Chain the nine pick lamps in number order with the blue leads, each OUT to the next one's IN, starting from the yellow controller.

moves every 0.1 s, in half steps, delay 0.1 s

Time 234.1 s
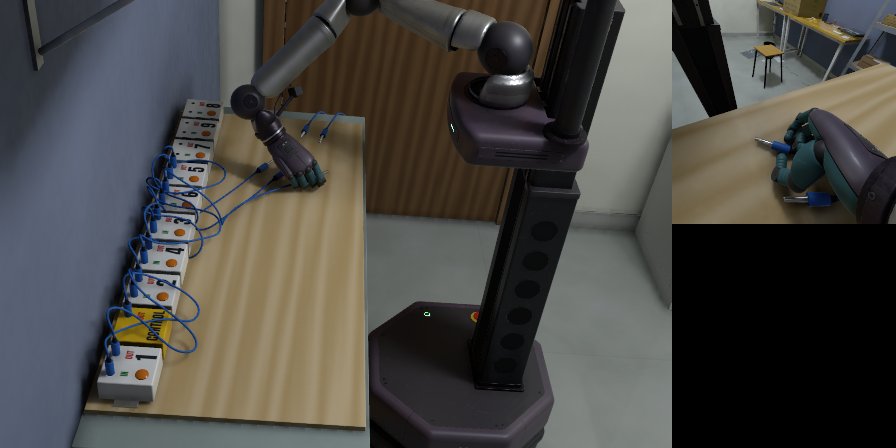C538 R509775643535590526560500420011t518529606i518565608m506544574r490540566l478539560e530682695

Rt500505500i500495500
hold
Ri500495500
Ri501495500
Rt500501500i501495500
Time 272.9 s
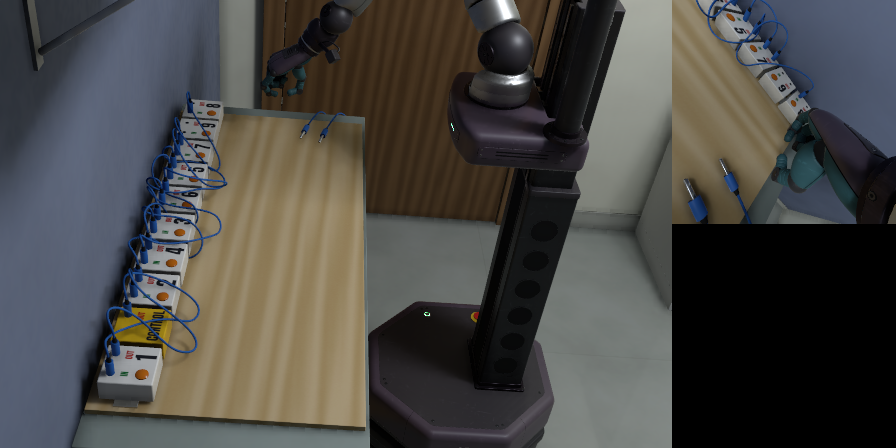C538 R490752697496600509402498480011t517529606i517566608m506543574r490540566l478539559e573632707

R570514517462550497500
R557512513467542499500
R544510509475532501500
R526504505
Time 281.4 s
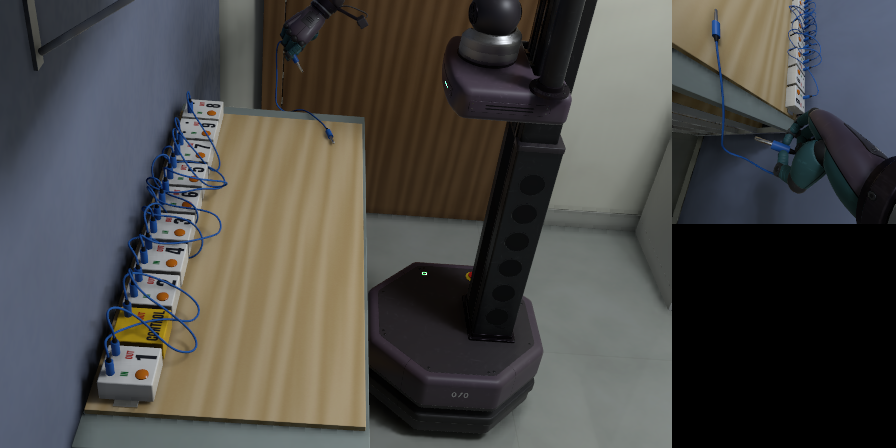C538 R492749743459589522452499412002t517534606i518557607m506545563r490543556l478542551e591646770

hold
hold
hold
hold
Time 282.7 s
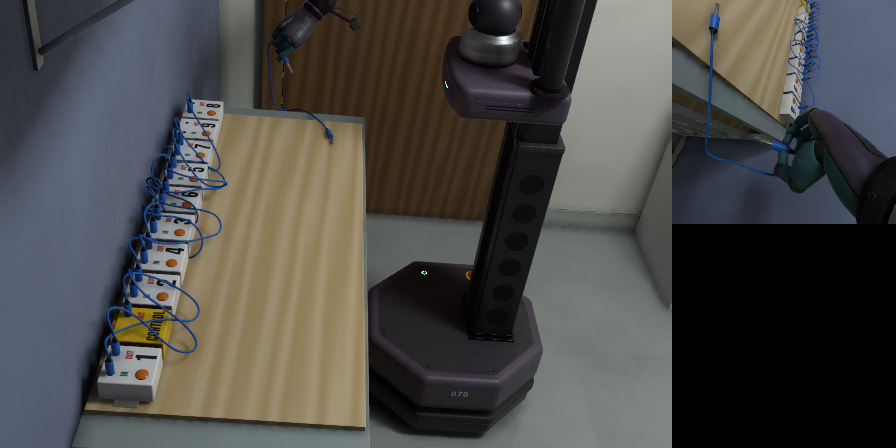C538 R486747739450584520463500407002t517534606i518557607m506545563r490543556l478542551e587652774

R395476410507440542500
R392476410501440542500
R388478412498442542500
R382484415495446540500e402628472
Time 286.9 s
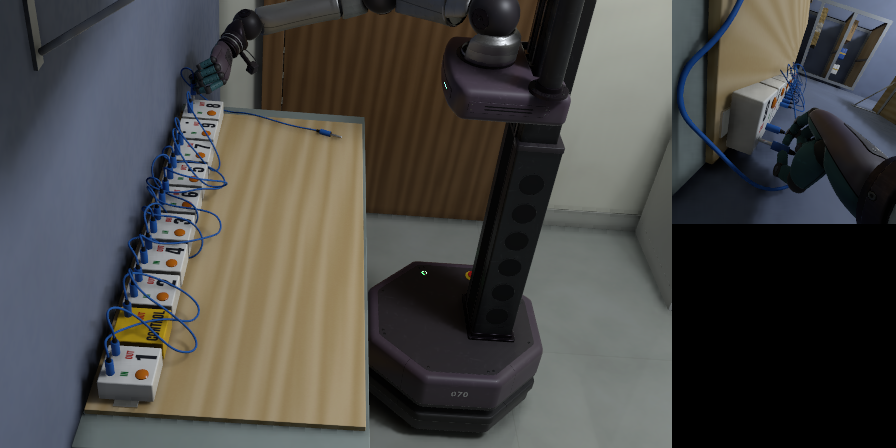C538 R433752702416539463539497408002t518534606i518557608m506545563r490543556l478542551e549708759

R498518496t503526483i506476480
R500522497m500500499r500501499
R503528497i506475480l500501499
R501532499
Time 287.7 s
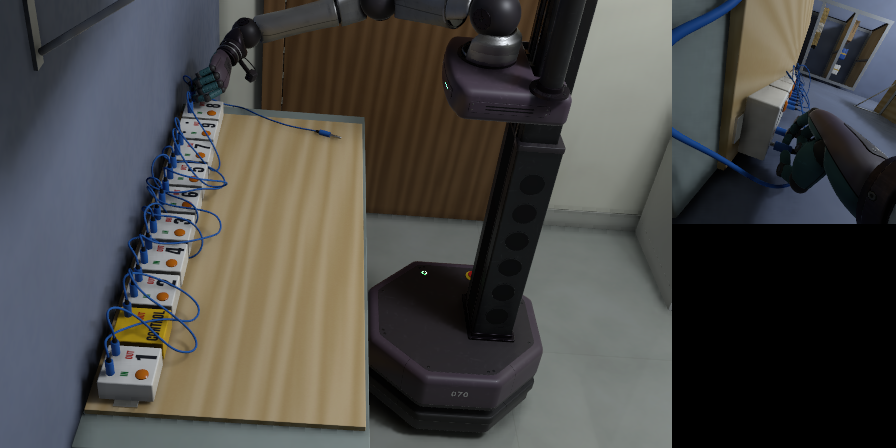C538 R432758701416539463539496408000t514536606i518558608m506544563r490543556l478542551e547712757

hold
hold
R501510499t505519488i504480486
R501502499t502507496i502492496
Rt500499500i500501500
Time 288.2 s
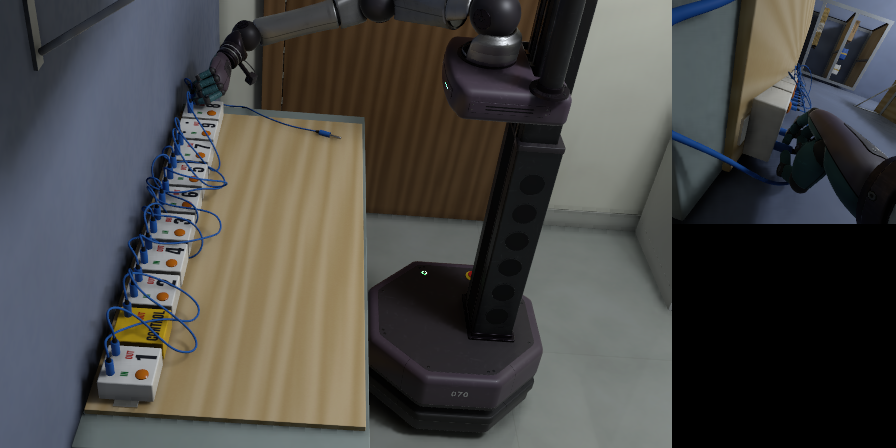C538 R432759701416539463539496408000t514536606i518558608m506544563r490543556l478542551e547713756

R501502501t500497500i499503500
R500500500t500495500i499505500
R503498500t502492502i499507499m500499505r500498504l500498504
R513492504500500500500t502495501i499506499m500500506r500499503l500499503
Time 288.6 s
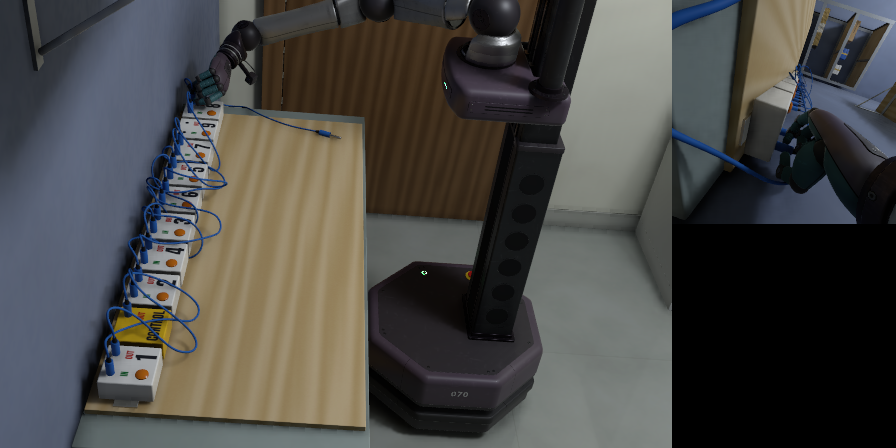C538 R432760701416540463539496408005t514533605i518561608m506544563r490543556l478542551e547713757

R527484509t503498501i500503500m500500506r500498507l501498506
R553472514504504493500t502501500m500500506r500500504l500500503
R577458515507510484500i500499500m500499505r500500504l500500503
R596450509512518470500r500500502l500500502
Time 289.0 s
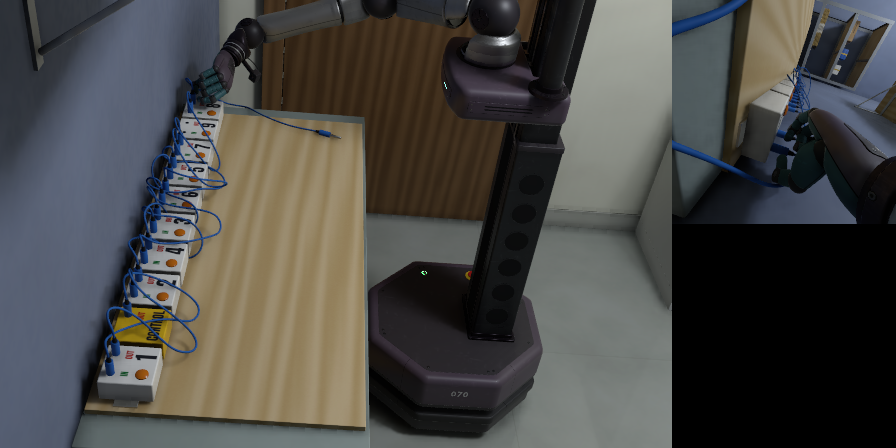C538 R434758702416540463539496408012t516528607i517566608m506544569r490541561l479540555e550711761

R606448502513526457500r500500502
R609456491514530447500
R606468485513534443500r500499501l500500501
R604480481513534440500r500499501
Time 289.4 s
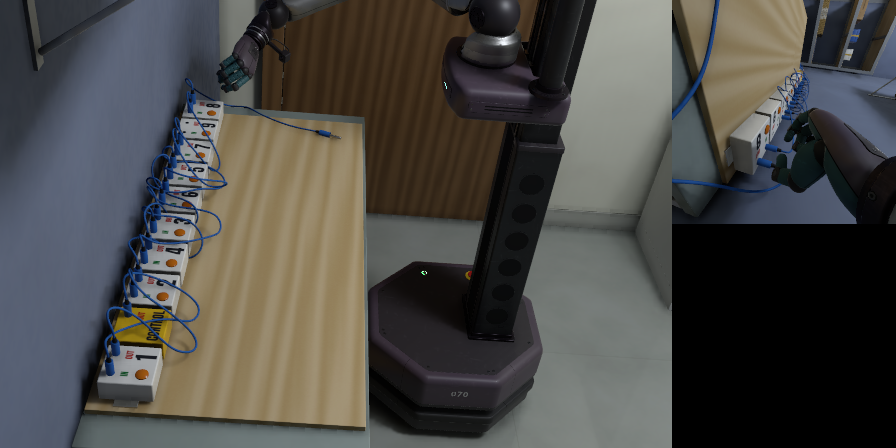C538 R452750704423560478525497403010t517529607i517566608m506543574r490541565l478540558e561689771

R606490479510536440500l500499501
R606498479506536439500r500500501
R607504481503536439500l501499501
R607508481499536438500
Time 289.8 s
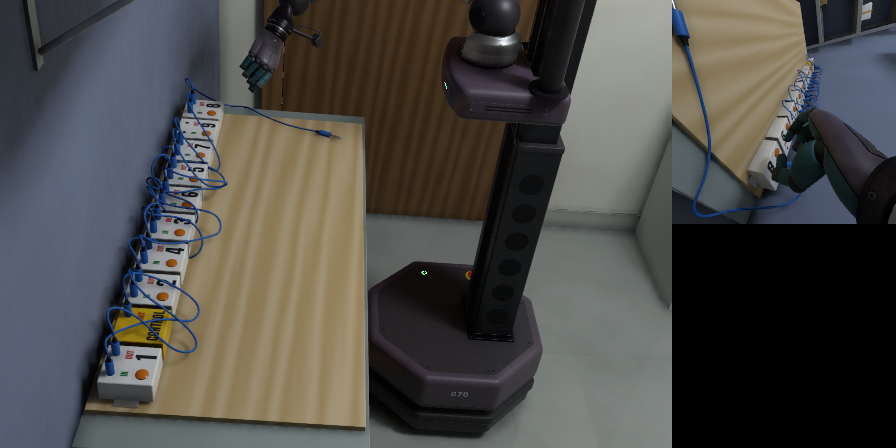C538 R468749701441581494507498400010t517529607i517566608m506543574r490540565l478539559e562660766

R606510479496536438500
R604512481493536438500
R606514482490536441500
R604516484487536441500
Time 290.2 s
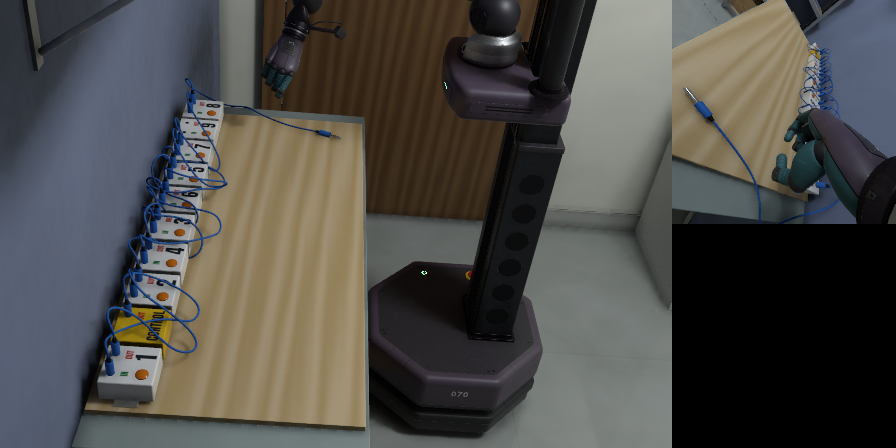C538 R487751699473596502485498401010t517529607i517566608m506543574r490540566l479539560e562645757

R600518485486534445500
R583516488486528454500
R565512490488522466500
R538506495492514479500
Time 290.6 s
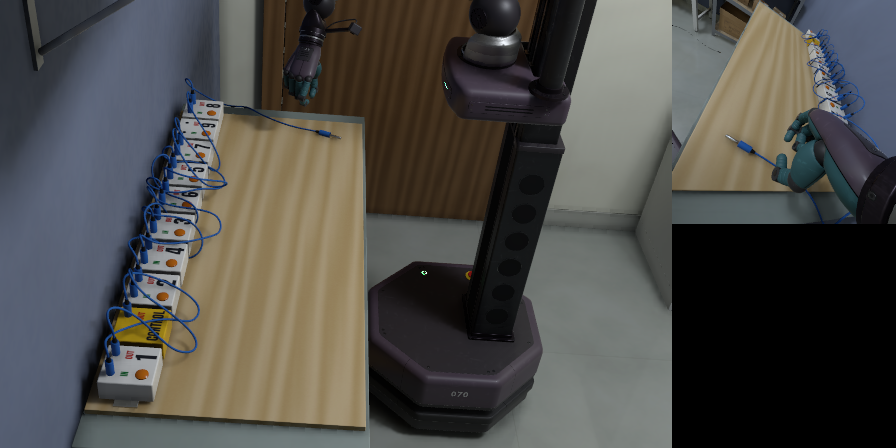C538 R507754695509600496463500407010t517529607i517566608m506543574r490540566l479539560e563640754

R520502497496506490500
hold
hold
hold
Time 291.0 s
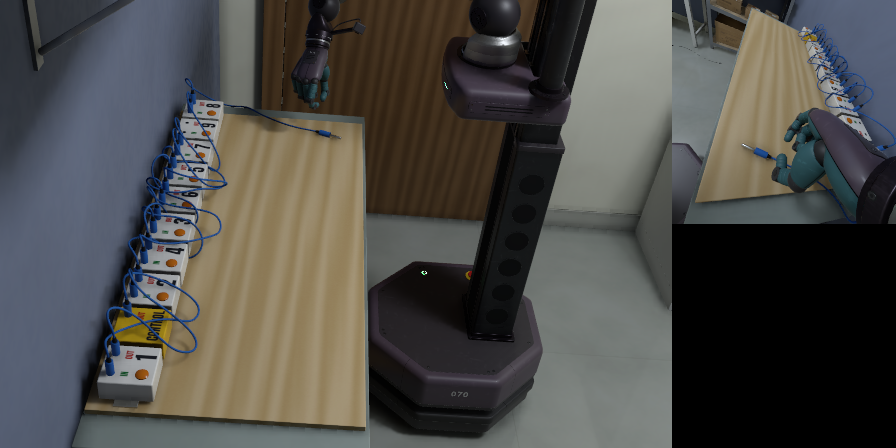C538 R511755694517598492458500409010t517529607i517566608m506543574r490540566l479539560e564640754

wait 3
R501500501
hold
hold
R506514497497500492500
R510532493493498482500
R514560488487496471500
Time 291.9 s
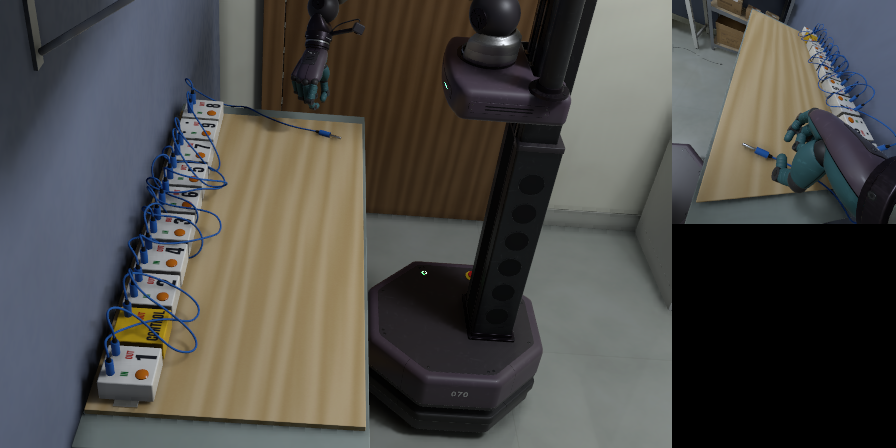C538 R512756694520598491458500409010t517529607i517566608m506543574r490540566l479539560e563641754

R515580484482496464500
R515586487485496469500
R511578491490498479500
R508556494496498490500
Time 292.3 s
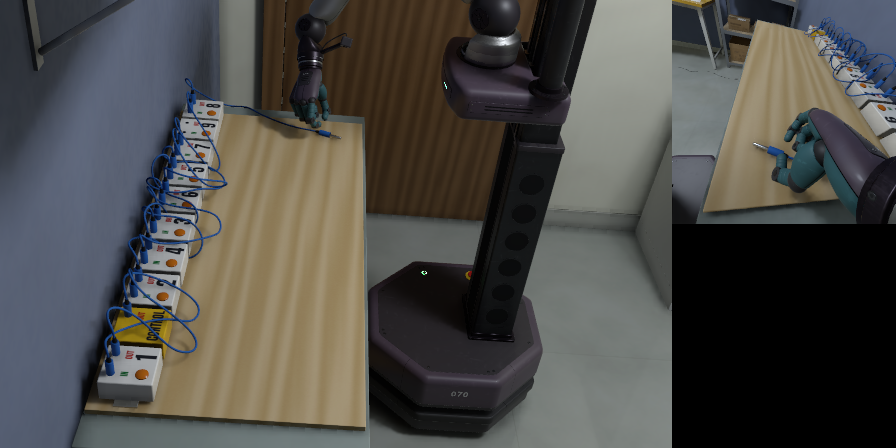C538 R514769692537591483460500408010t517529607i517566608m506543574r490540566l479539560e554654756

R504536498
hold
hold
R501502499
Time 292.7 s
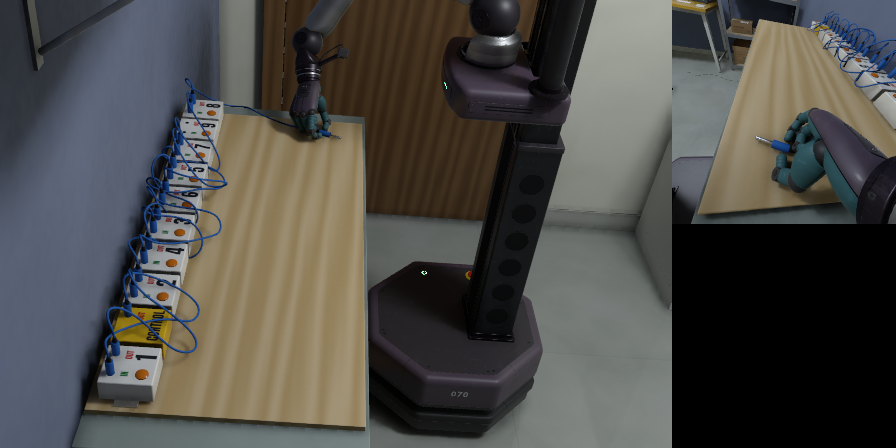C538 R515775692540590482460500408010t517529607i517566608m506543574r490540566l479539560e550661756

hold
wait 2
Rt500505500i500495500
hold
Ri500495500
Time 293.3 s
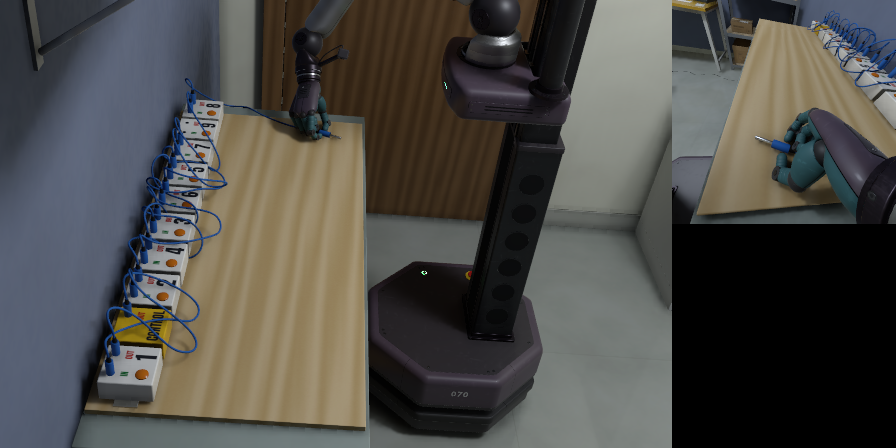C538 R515775692540590482460500408007t517531607i518563608m506543574r490540566l479539560e550662756

Ri501495500
Ri501495500
Rt500497499i500499499
Rt500501498i500498498m500501499r500500499l500500499
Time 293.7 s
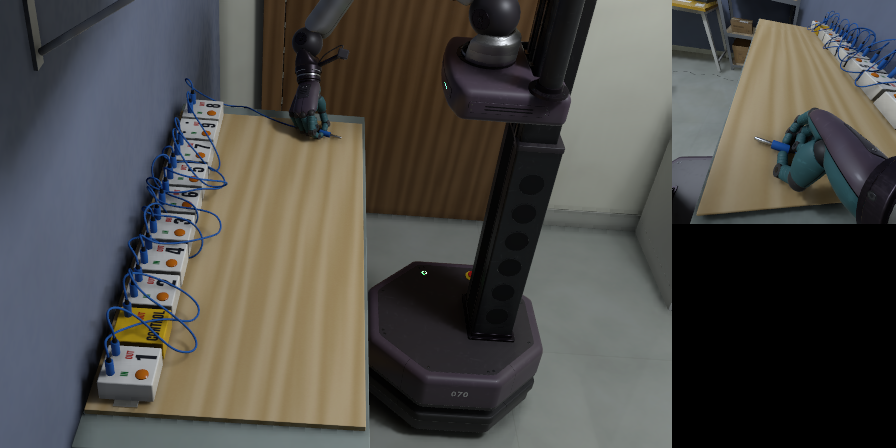C538 R515775692540590482460500408003t517533607i518559609m506543574r490540566l479539560e550662756

Rt501504497i501496497m500500497r500500497l500500497
Rt501506497i501495497l501500497
Rt501506498i501494498m500500497r500500497
Ri501494498m500500497r500500497l501501497
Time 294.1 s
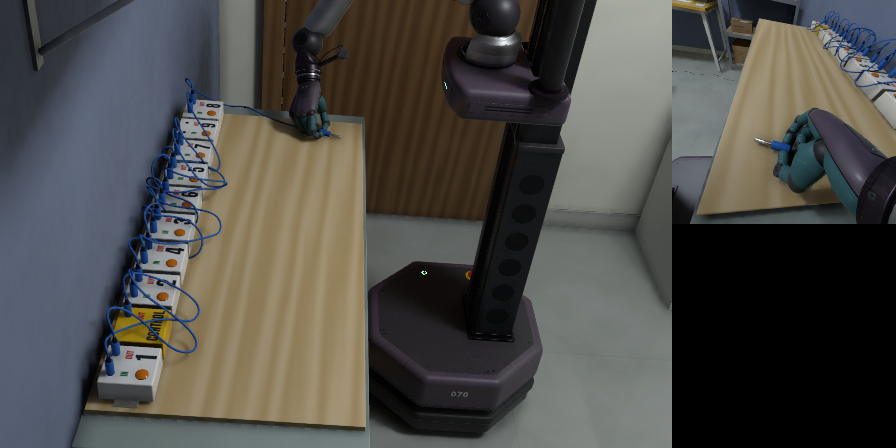C538 R515775692540590482460500408002t518534605i519558607m506543571r490540564l479539557e550662756

Rt501506498i501494498m500500497
Ri501493497m500500497r500500497l500500498
Rt501507497m500500497r500500497l500500498
hold
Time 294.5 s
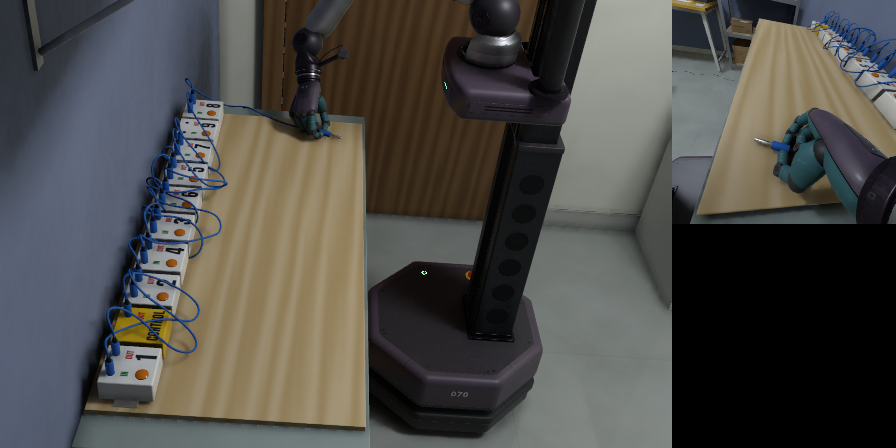C538 R515775692540590482460500408001t518534606i518557608m506543567r491540560l479539554e550662756

Rm500500497r499501497l500501498
R500492500
R500480500
R490458496504498507500m500501499r500501499l500501499
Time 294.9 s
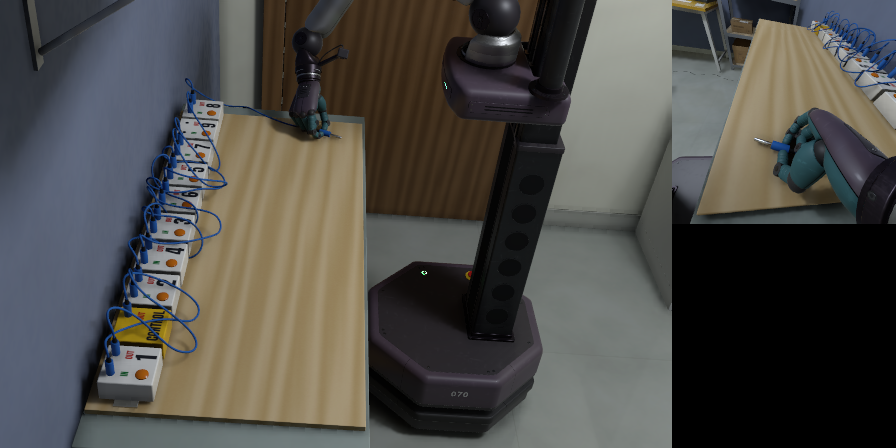C538 R515775692540590482460500408001t518534606i518557608m506543564r490541557l479540552e550662756

R473432488507494518500
R450416477513486532500
R427412469517480546500m500501499r500501499
R412416462520476558500
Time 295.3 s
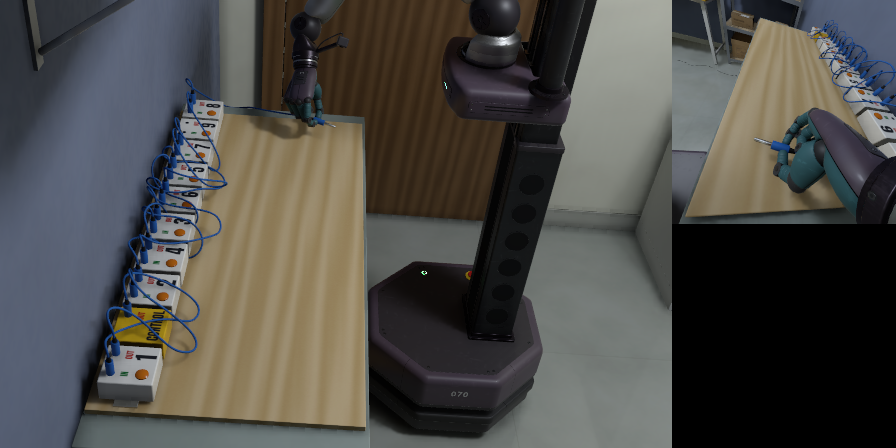C538 R509764690530595489465500406002t518534606i518557608m506544563r490542557l478541551e552653754

R402424461518476565500
R397432460517476566500
R396436461516474568500
R396440461511474569500
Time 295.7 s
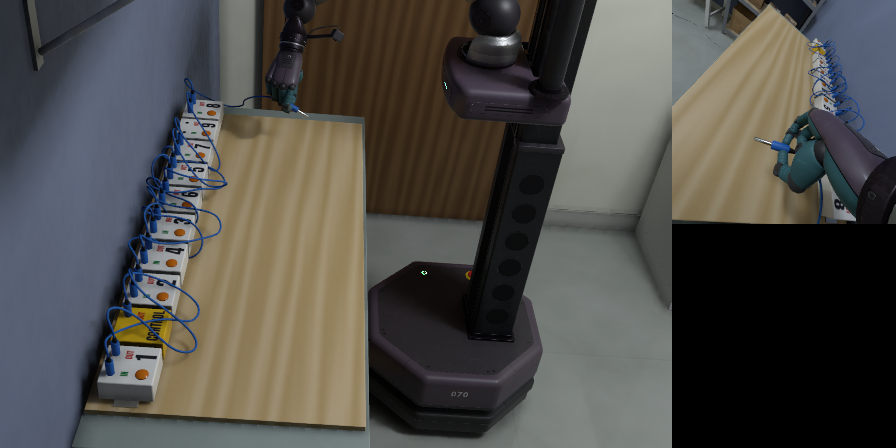C538 R493753685500600500477500403002t518534606i518557608m506545562r490542556l478541551e553643747

R397444463510474571500
R396448464507474571500
R392450466504474571500
R388452467501476571500
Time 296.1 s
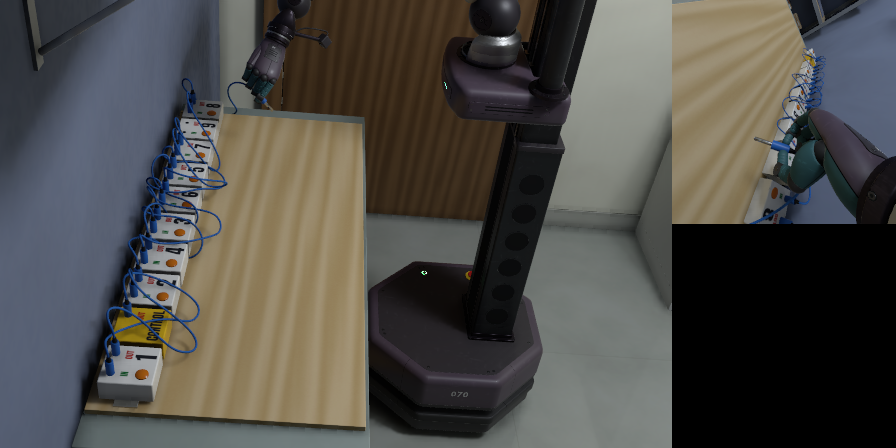C538 R474744678461592503492500400002t518534606i518557608m506545562r490542556l478541551e552644746

R383456466499476571500
R376466467496476568500
R369480469494476564500
R376504476494480555500e456684516
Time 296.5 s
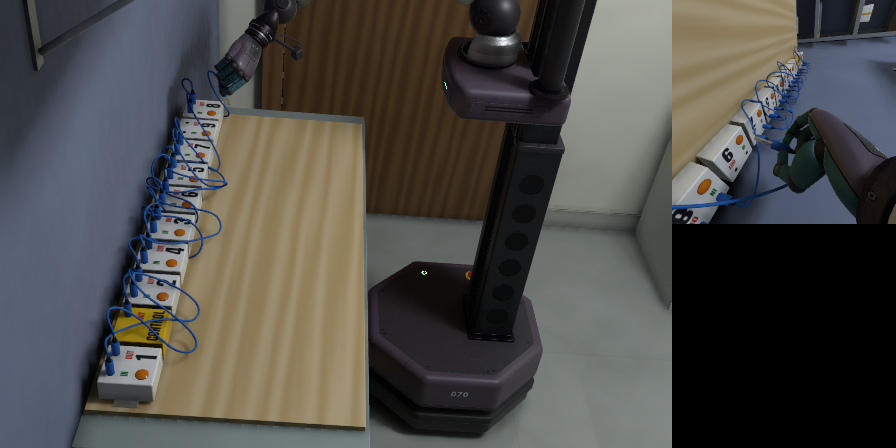C538 R450735671425566493509500400002t518534606i518557608m506545562r490542556l478541551e547659752

R394532481494484544500e462686499
R425548489495490531500e471658486
R460550495
R486536497
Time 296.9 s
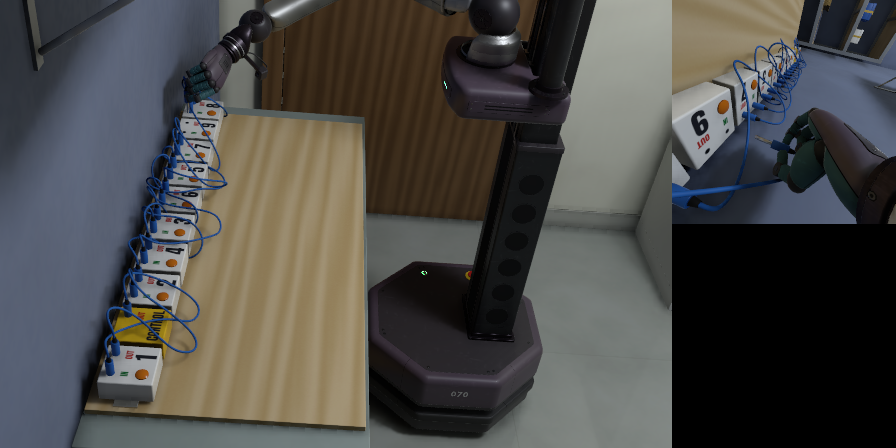C538 R432739668413546484517500402002t518534606i518557608m506545562r490542556l478541551e540688753

hold
hold
hold
hold
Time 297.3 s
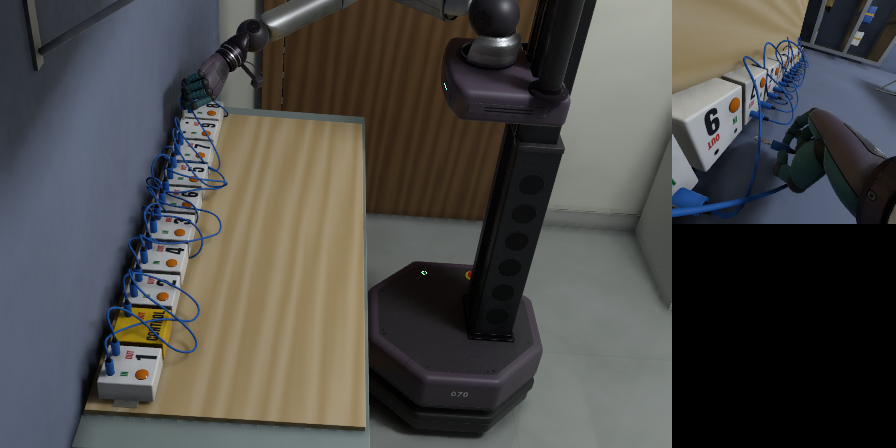C538 R431742668412544484518500402002t518534606i518557608m506545562r490542556l478541551e540695753

hold
R501508501
R501518501
R500526500499500501500
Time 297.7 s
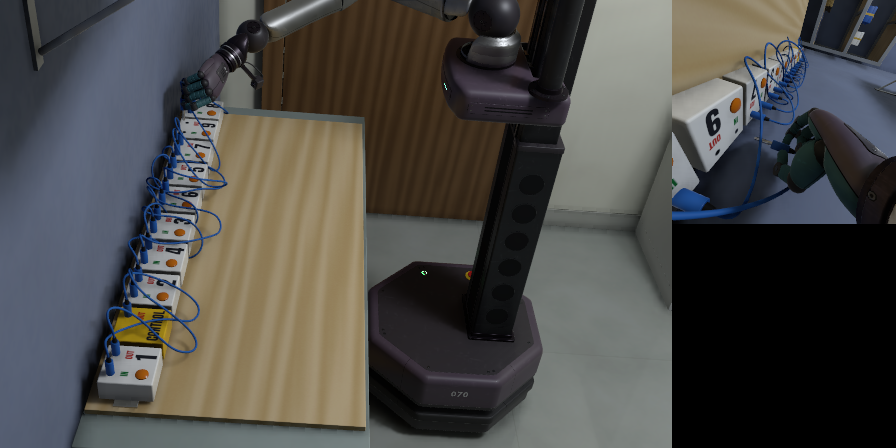C538 R431743668412544484518500402002t518534606i518557608m506545562r490542556l478541551e540696753

R500526500
R501528501
R501526501
R503522500
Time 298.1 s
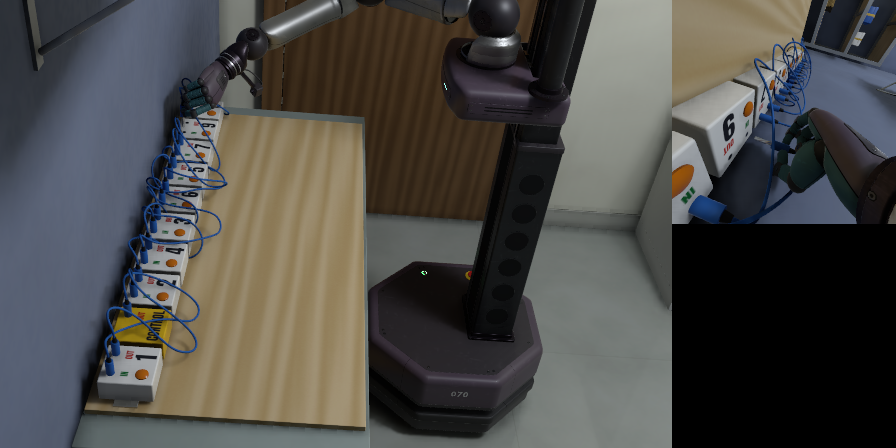C538 R431748668412544484518499402002t518534606i518557608m506545562r490542556l478541551e540700752

R503516500
R503512500
R503512500
hold
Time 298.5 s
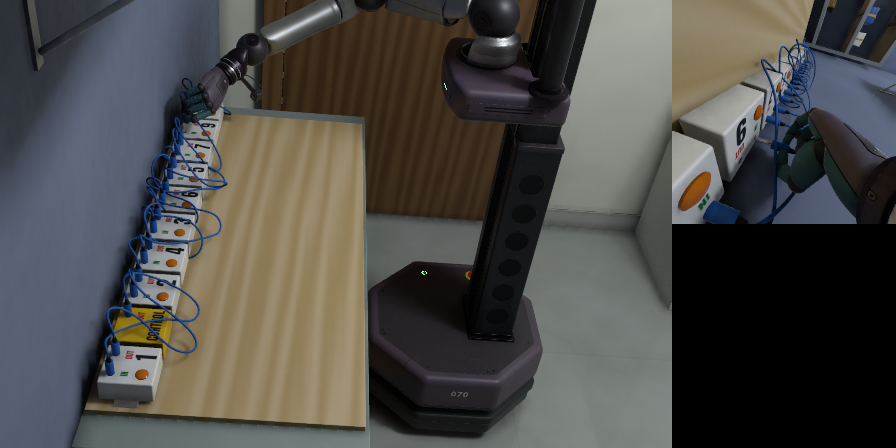C538 R431751668411544484518499402002t518534606i518557608m506545562r490542556l478541551e540704752

R501504499
hold
hold
hold
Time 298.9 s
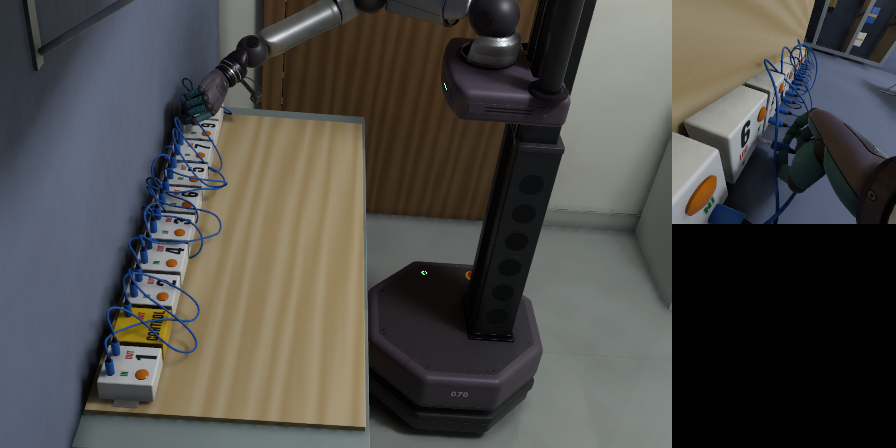C538 R431752667412544484518499402002t518534606i518557608m506545562r490542556l478541551e540705752

R501500501t501513493i503487492m500500502r500500501l500500501
R501504501t502522487i505479486
R501512501t503525483i506476482m500500501
R503518500t503526483r500501499l500500499
R503524500i506475481m500500499
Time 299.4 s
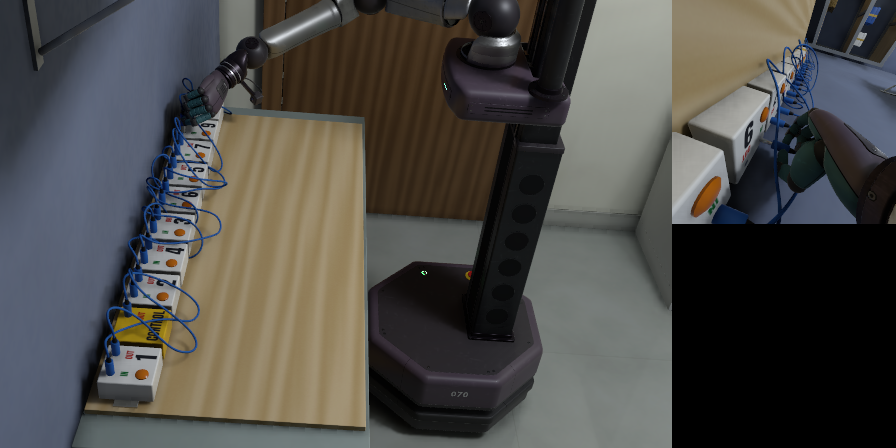C538 R431753668412544484518499402001t518535606i518557608m506545564r490542557l478541552e540705751

R503528500
R503530500t504526482
R503532500
R503538500
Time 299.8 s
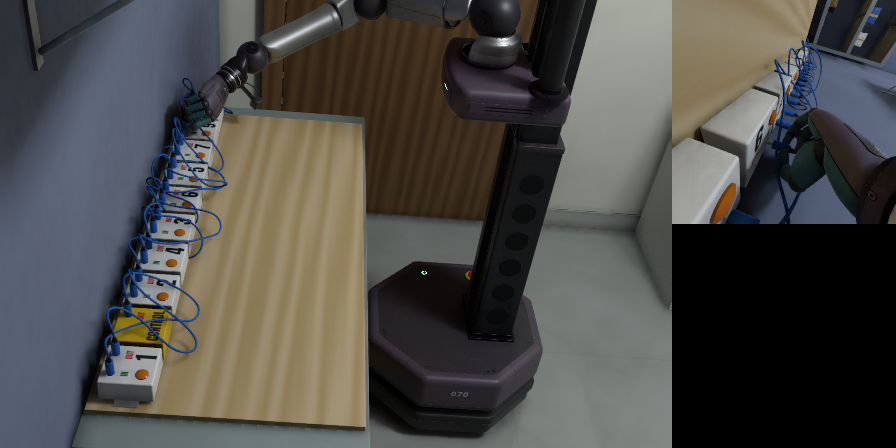C538 R431756668411543484518499402001t517536606i518558608m506545563r490543556l478541551e541709751

R500538500
R500528500
hold
R501524499
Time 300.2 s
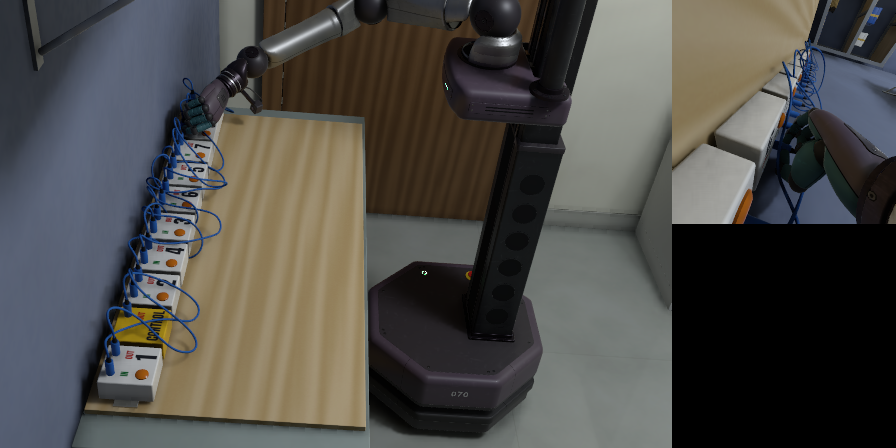C538 R431759668411543484518499402000t516536606i518558608m506545563r490543556l478541551e541712750

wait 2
R501510499t506522485i506476482r499500500l500500501
R501500499t504512493i503487491m500499504r500498503l501498502
R501498499t503498500i500502498m500499508r500497507l501498504
Rt502493501i499507499m500500508r500498509l501498507
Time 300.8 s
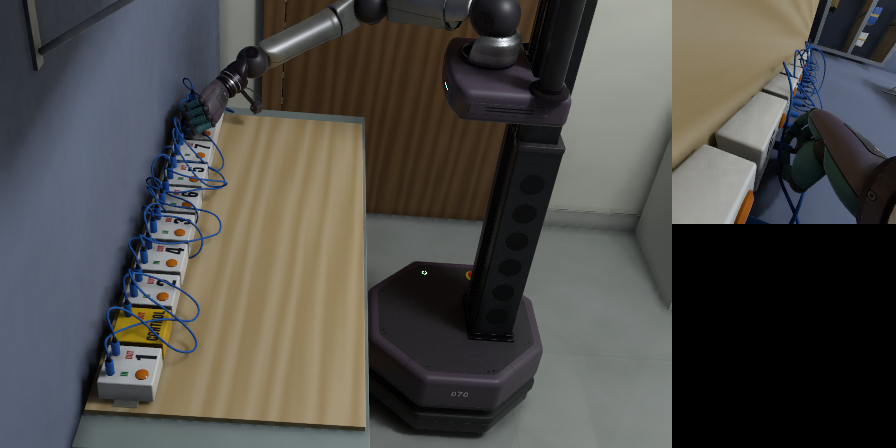C538 R431759668412544484518499402000t515536606i518558608m506545564r490542557l478541552e541711750

Rt502492502i499508500m500500506
R506498500t501493502i499507501m500499504
R513492501t501496501i500502501m500499503l500500502
R526486505
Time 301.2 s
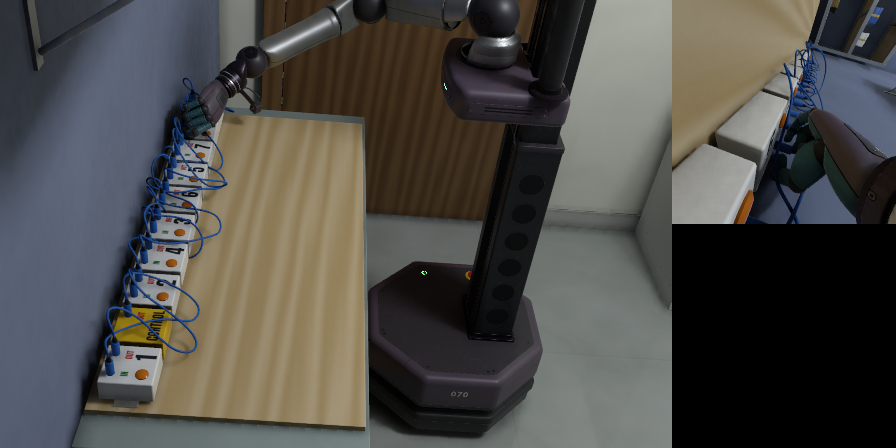C538 R431759667412544484518499402012t518528607i517566608m507544573r490540565l479539558e541711750

R551474507t500500499
R579462507t500502499
R603452502500498500500
R620448493500496500500
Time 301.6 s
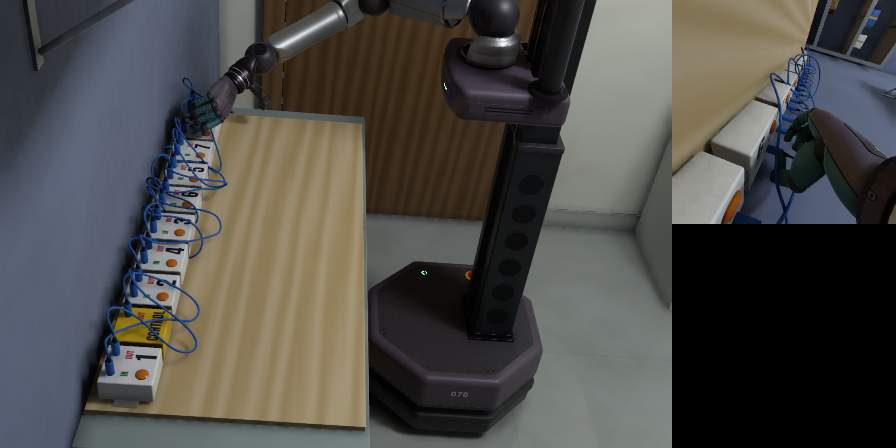C538 R437756668411544484518499402012t518527607i518566608m506543574r490540566l478539560e544706756

R621446475500494500500
R615448455500492500500
R596456426500490500500
R574464399500490500500
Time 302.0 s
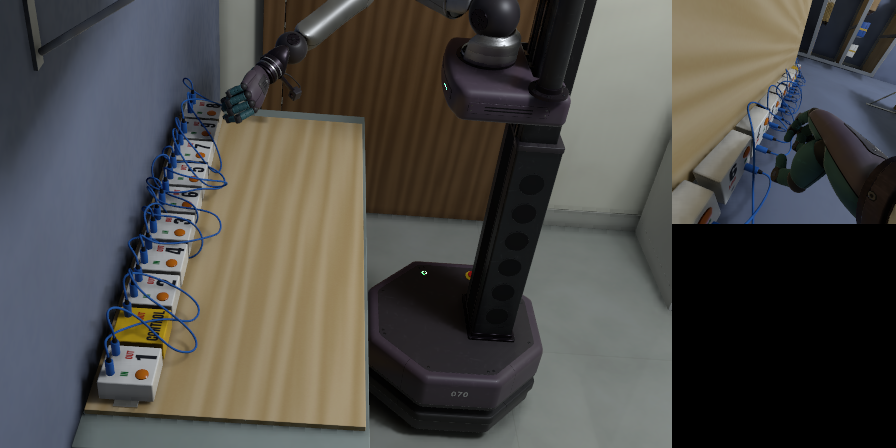C538 R457747665412543481520499402011t518528606i518566608m506543574r490540566l478539560e551693764

R548472377500490500500
R531480366501490499500
R518484362501490499500e424458405
R511486367500490500500e429468398
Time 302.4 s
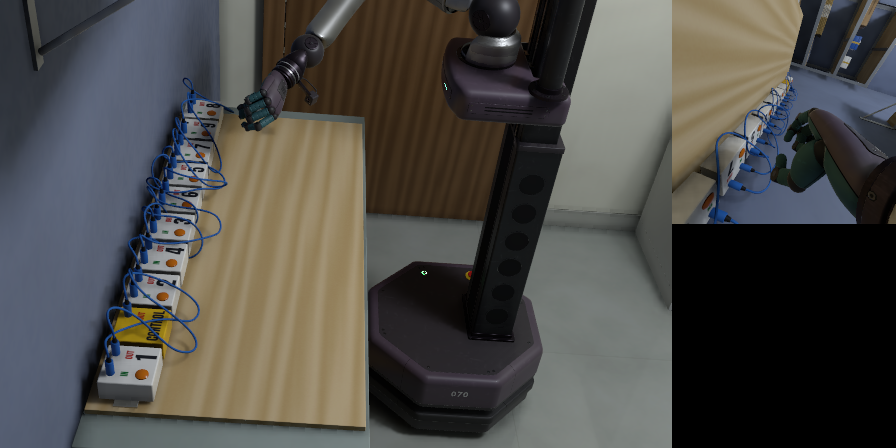C538 R466742646413544476526500403011t518528606i518566608m506543574r490540566l478539560e543682756

R508490388500492500500e443482412
R505492416500494500500
R505494452500496500500
R504496479
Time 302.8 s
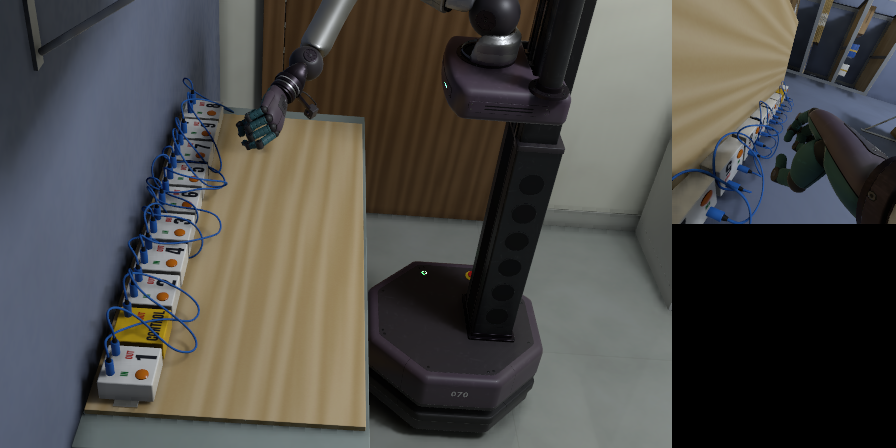C538 R468740628414544473530500405011t518528606i518566608m506543574r490540566l478539560e533677741

hold
hold
hold
hold
hold
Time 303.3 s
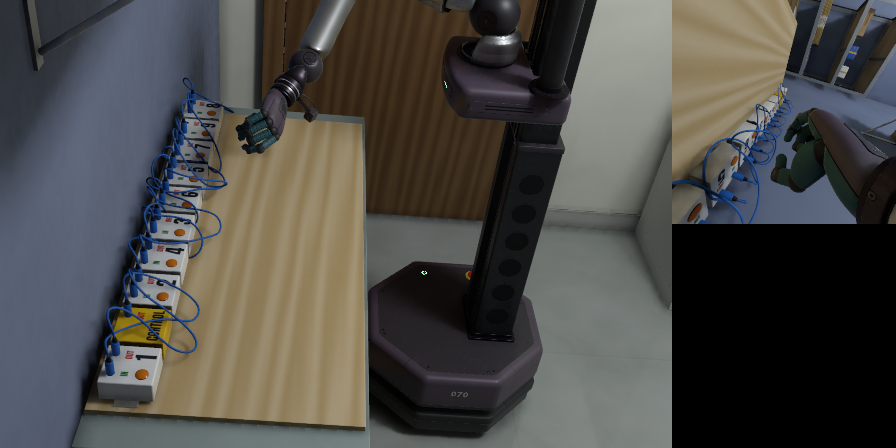C538 R468740624415544472531500405011t518528606i518566608m506543574r490540566l478539560e532677738

R503498503
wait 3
R501498501 B500502500
B500508500
B500517500
B500526500
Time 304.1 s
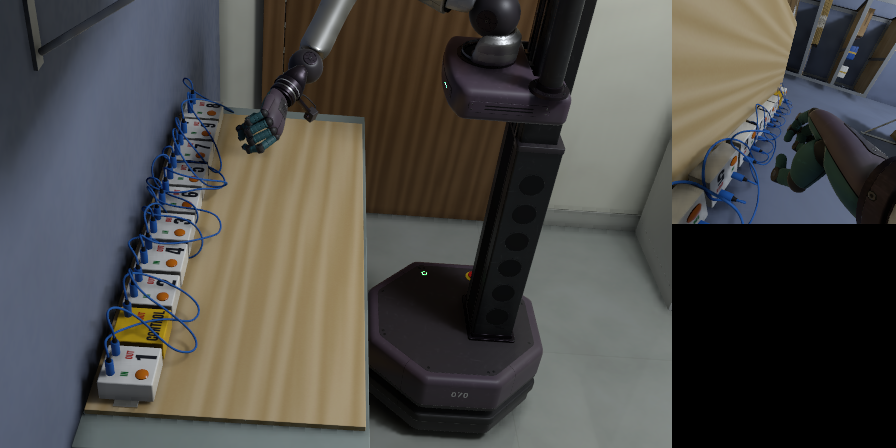C538 R468740623415544472531500405011t518528606i518566608m506543574r490540566l478539560e532677737

B500533500
B500540500
B500547500
B500554500
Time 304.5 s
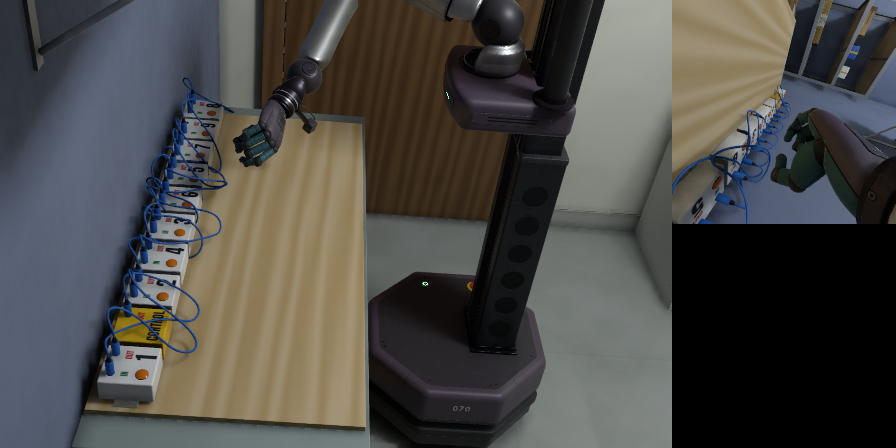C538 R467740609415544472532500405011t518528606i518566608m506543574r490540566l478539560e531677723

B500558500
B500562500
B500565500
B499568500
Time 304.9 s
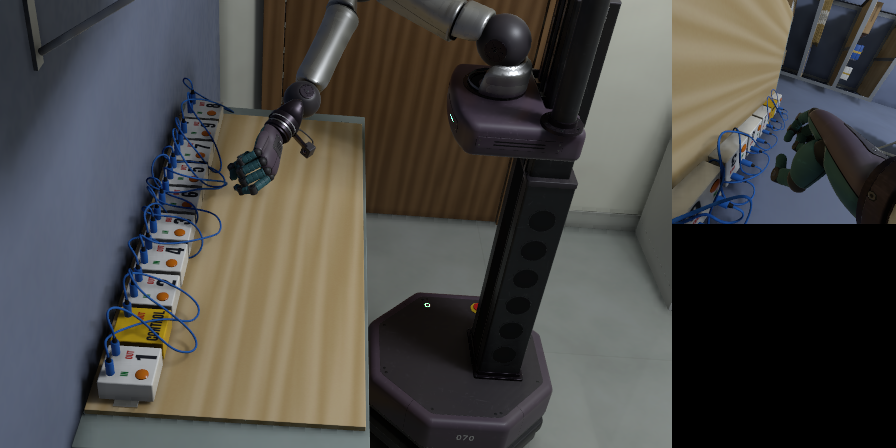C538 R467740583415544472531500405011t518528606i518566608m506543574r490540566l478539560e530677698

B499569500
B500569500
B500568500
B500565500
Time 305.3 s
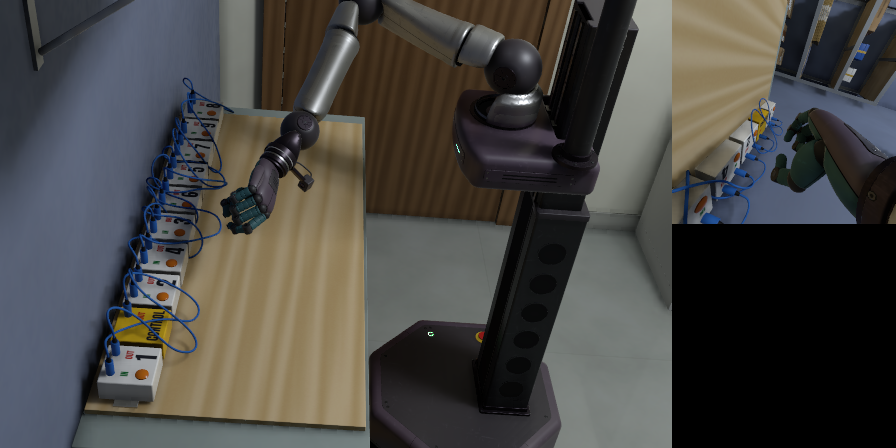C538 R466740553415544472531500405011t518528606i518566608m506543574r490540566l478539560e530677668

B500562500
B500558500
B500553500
B500547500
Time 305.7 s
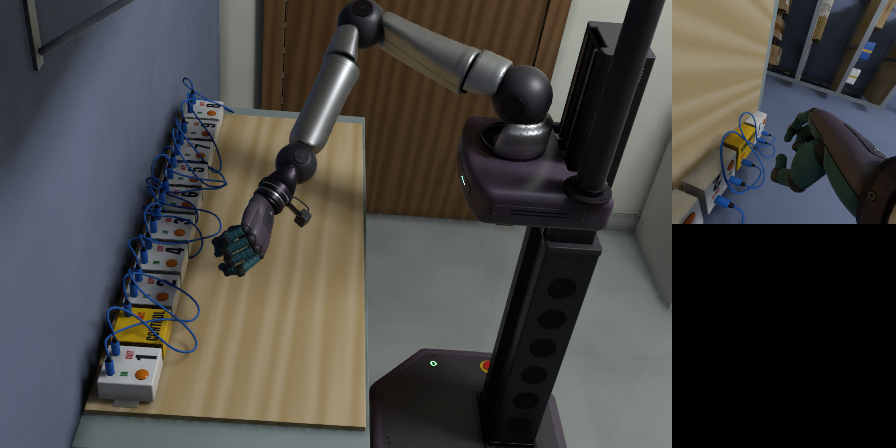C538 R465740525415544472531500405011t518528606i518566608m506543574r490540566l478539560e529677640

B500540500
B500533500
B500525500
B500517500
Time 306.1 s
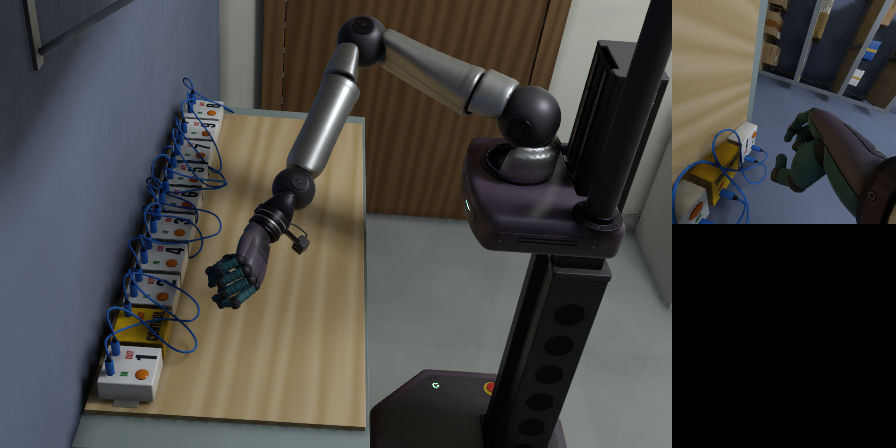C538 R464740508415544472531500405011t518528606i518566608m506543574r490540566l478539560e528677622

B500509500
hold
hold
hold
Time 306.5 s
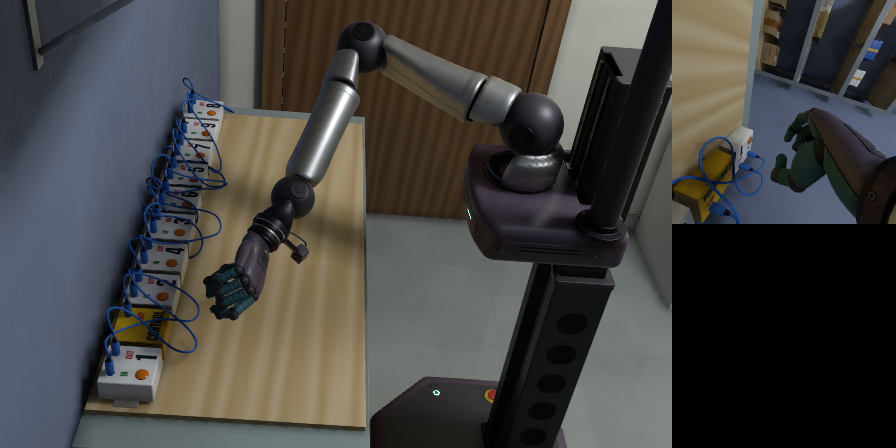C538 R464740502415544472531500405011t518528606i518566608m506543574r490540566l478539560e528677617

hold
R500498500
R489498497
R472500495
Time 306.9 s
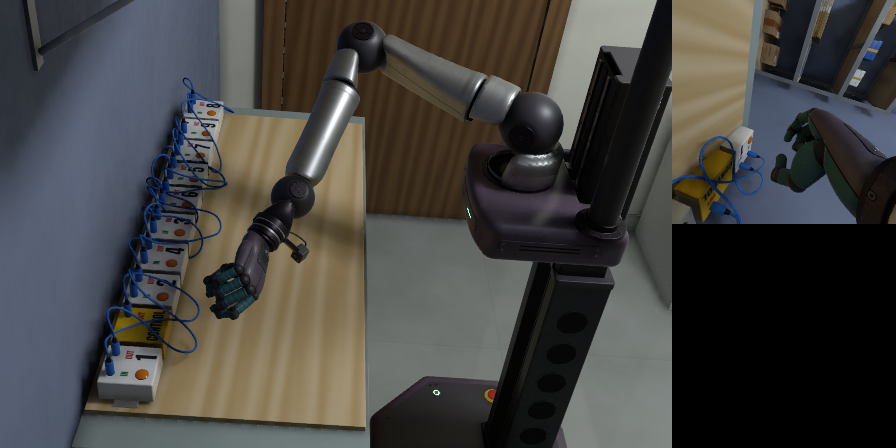C538 R464740502415544472531500405011t518528606i518566608m506543574r490540566l478539560e528677617

R446502487
R423502482
R409502476
R402504475
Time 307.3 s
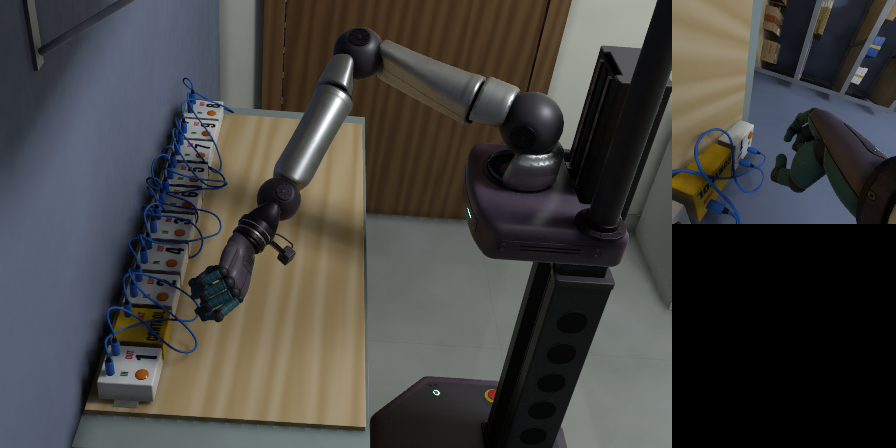C538 R456740500415544472531500405011t518528606i518566608m506543574r490540566l478539560e526680613

R400506477
R400512477
R408522478
R418536479
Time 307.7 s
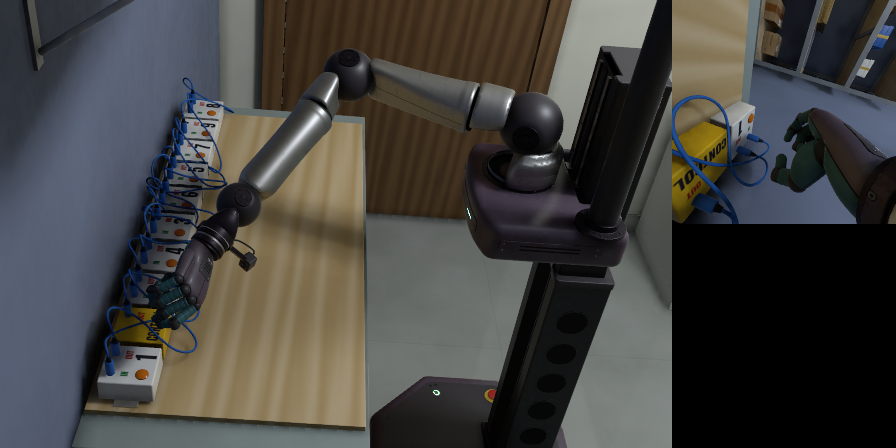C538 R442741496415544472532500405011t518528606i518566608m506543574r490540566l478539560e522687604

R436548486
R456554491
R476548496
R489534497
